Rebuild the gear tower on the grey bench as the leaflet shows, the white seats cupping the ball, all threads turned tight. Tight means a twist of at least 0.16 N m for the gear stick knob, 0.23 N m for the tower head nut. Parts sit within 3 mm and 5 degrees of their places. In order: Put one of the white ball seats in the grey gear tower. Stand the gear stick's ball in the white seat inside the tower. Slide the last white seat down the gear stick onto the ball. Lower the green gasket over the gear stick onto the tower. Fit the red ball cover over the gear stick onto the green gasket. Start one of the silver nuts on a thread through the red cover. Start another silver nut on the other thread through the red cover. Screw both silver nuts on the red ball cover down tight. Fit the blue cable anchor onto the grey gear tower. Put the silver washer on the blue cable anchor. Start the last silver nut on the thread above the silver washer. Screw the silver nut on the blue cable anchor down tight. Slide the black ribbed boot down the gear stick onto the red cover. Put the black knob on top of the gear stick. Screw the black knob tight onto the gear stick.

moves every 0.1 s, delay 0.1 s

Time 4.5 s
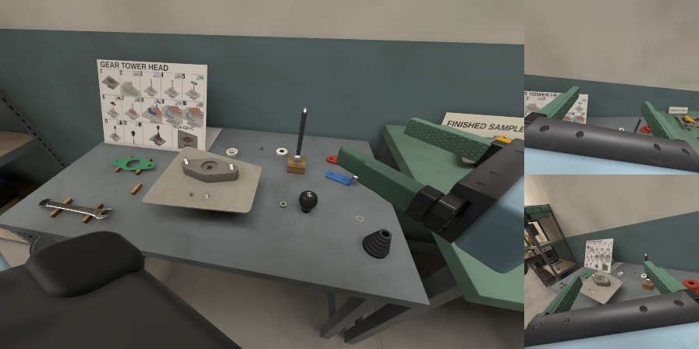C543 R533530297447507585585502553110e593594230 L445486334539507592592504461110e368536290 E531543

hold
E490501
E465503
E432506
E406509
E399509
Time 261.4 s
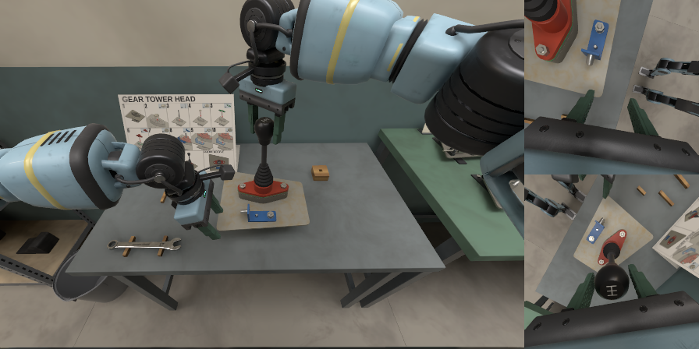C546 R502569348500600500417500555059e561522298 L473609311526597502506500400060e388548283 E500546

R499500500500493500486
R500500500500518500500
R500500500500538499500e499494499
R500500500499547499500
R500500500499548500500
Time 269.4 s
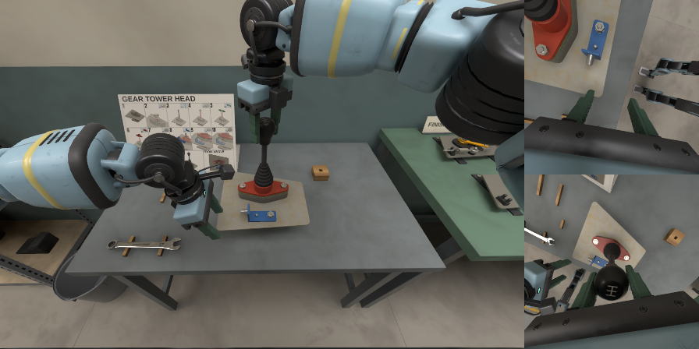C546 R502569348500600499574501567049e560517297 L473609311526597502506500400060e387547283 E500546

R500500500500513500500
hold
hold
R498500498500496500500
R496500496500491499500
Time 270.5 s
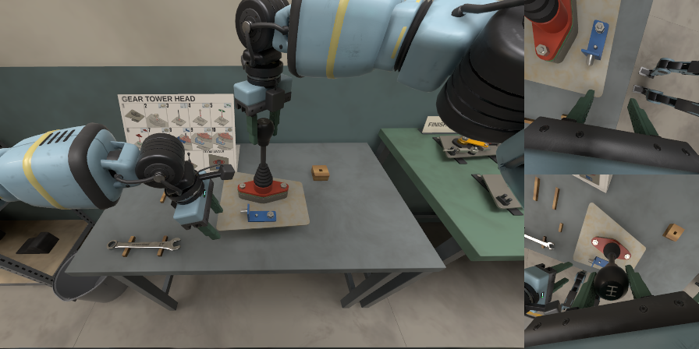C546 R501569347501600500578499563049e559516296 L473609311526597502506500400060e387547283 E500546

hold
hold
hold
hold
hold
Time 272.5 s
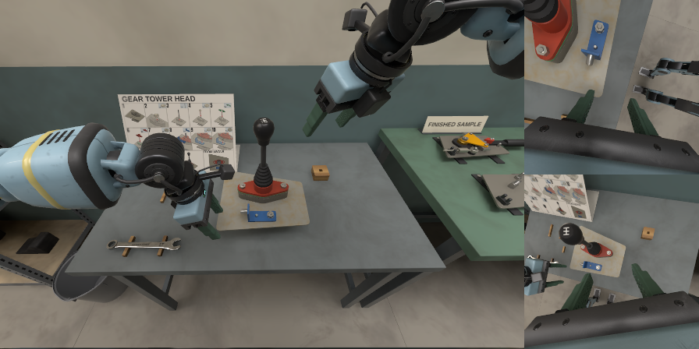C546 R531553333481591537590500544070e609504276 L473609311526597502506500400060e387547283 E500546

hold
R500500500500500500500
R500500500
hold
R495500502498499499500
R488501505496497498500e484495509
R477502512492494495500
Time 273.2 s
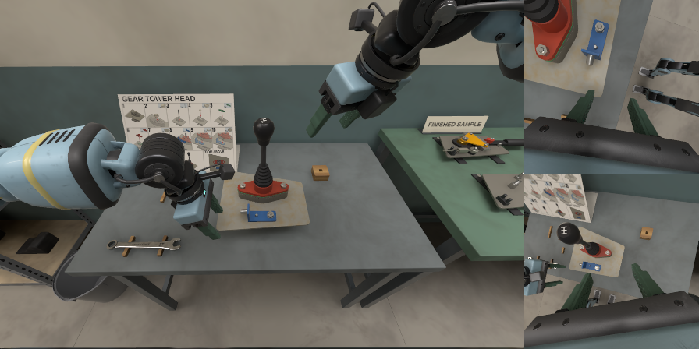C546 R532553332481591538590500544070e610504275 L473609311526597502506500400060e387547283 E500546

R466501517488492493500
R459502519486490492500
R458502519487490492500
R461502518488491492500
R466501517489492492500
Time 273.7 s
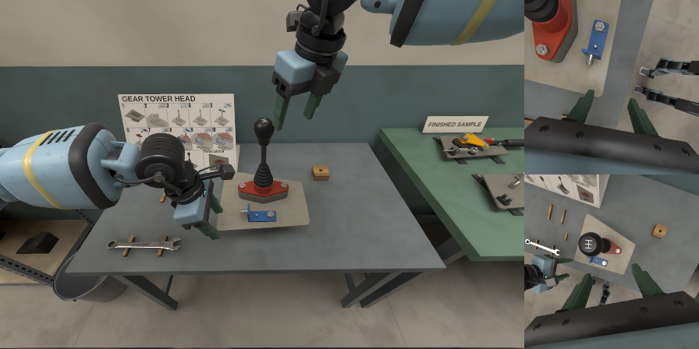C546 R514554341490598515582500557070e584505289 L473609311526597502506500400060e388547283 E500546

R473500514492493493500
R482500510495495495500
R491500506
R497500502499500500500
R500500501500500500500
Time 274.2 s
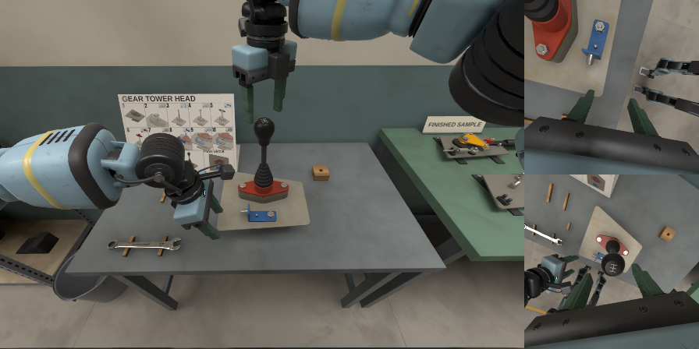C546 R501554346500600500576500565070e557510294 L473609311526597502506500400060e388547283 E500546

hold
hold
R500506500
R501514500
R500524500
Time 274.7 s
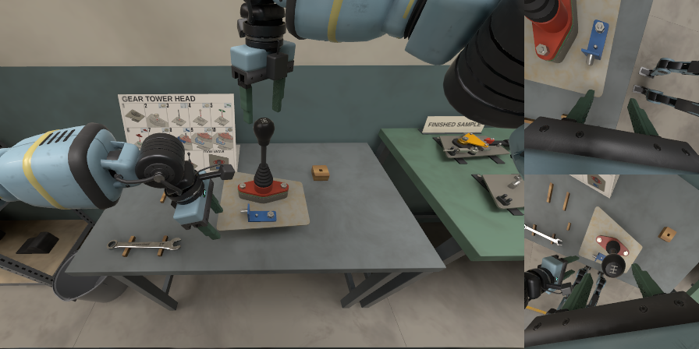C546 R500555347500600500576500566070e557511294 L473609311526597502506500400060e388547283 E500546

R500529500
R500525500
R500516500
R499508499
hold
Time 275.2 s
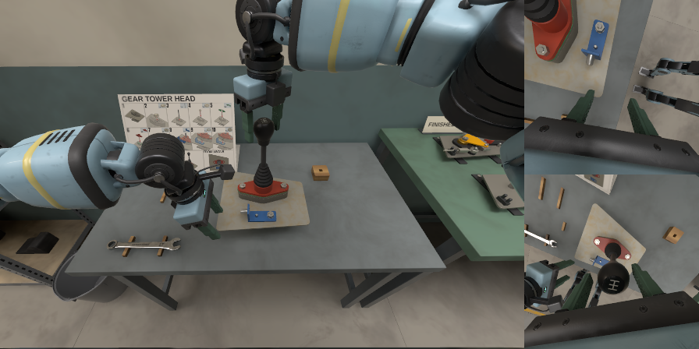C546 R500567347500600500576500566070e560515296 L473609311526597502506500400060e387547283 E500546

hold
hold
R500499500500501500475
hold
R500500500
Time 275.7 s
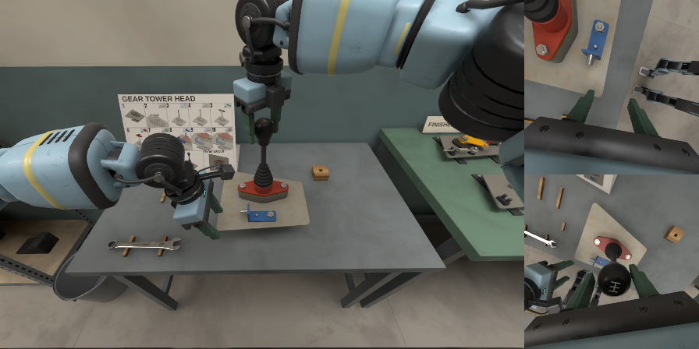C546 R500568346500600500576500565061e560516296 L473609311526597502506500400060e387547283 E500546

hold
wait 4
R500500500500500500521
hold
hold
hold
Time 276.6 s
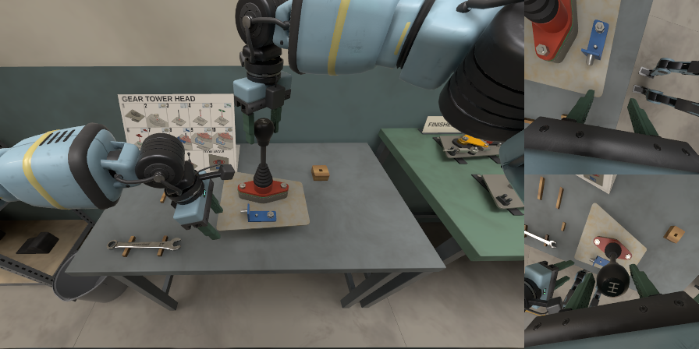C546 R500568346500600500576500565069e560516296 L473609311526597502506500400060e387547283 E500546

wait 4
R500495500
R500487500
R502478499
R505473497501501501500e505482492
R512475494504503503500e520480493
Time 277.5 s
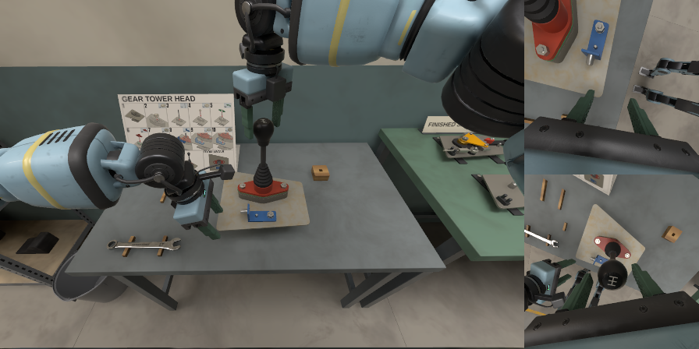C546 R501563346500600500576500565070e559513295 L473609311526597502506500400060e387547283 E500546

R519480491506504505500
R528488488509506507500
R535493484511508508500
R539496481512510508500
R540496481513510508500
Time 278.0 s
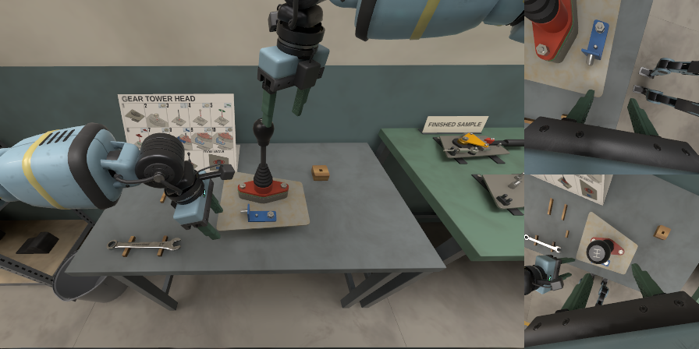C546 R513553341491598515582499557070e582504289 L473609311526597502506500400060e387547283 E500546

R536496482512508507500
R530497485510507506500
R521498490507505504500e528499480
R513499494504503502500
R506500497
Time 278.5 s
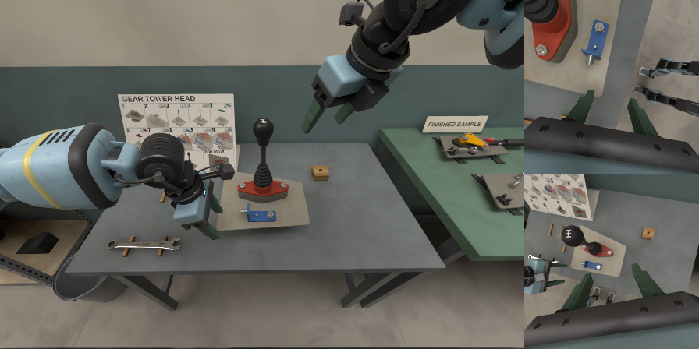C546 R529552334482592535589500545070e608503276 L473609311526597502506500400060e387547283 E500546

hold
R500500500500500500500
hold
hold
hold
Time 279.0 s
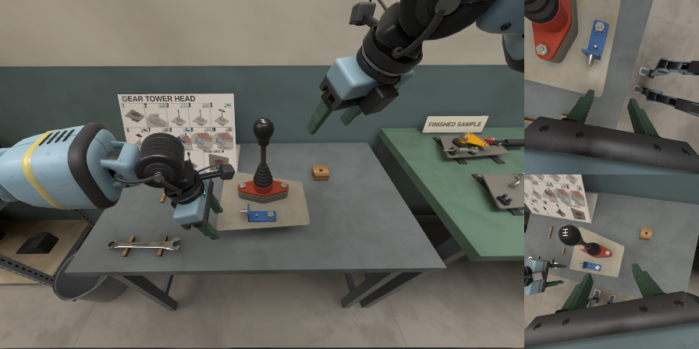C546 R532551332482591538590500544070e610503274 L473609311526597502506500400060e387547283 E500546

hold
hold
hold
hold
hold
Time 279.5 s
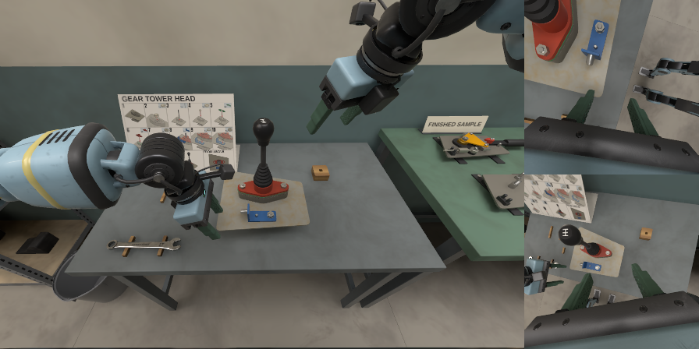C546 R532551332482591538590500544070e610503274 L473609311526597502506500400060e387547283 E500546

done
